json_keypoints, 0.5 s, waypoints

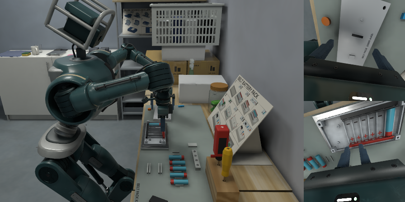R 364 39 76, 0 0 -100, -1 100 0, 26. L 366 335 47, 0 0 -100, 100 -5 0, 110. Base. Camera 355 -1007 643, -4 92 -38, 100 3 -1
{"right": {"points": [364.4, 38.4, 195.8, 364.6, 15.9, 75.8, 364.2, 61.6, 75.9]}, "left": {"points": [365.8, 335.0, 167.2, 430.4, 331.5, 47.1, 300.6, 337.7, 47.4]}, "base": [0.0, 0.0, 0.000]}

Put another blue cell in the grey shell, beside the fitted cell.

{"right": {"points": [403.3, -68.6, 195.1, 403.4, -91.4, 75.1, 402.8, -45.7, 75.1]}, "left": {"points": [365.9, 334.9, 167.6, 430.4, 330.9, 47.4, 300.6, 337.2, 47.8]}, "base": [-0.4, 0.0, 0.000]}
